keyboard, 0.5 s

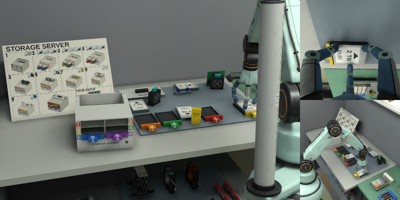R 416 720 1530, -1 100 0, 21 0 98, 67, tips 0 -41 146, 36 21 147, -36 21 147. Base. Camera 763, 1 43 90, 100 -2 0

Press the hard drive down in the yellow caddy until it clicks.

> f20 x1
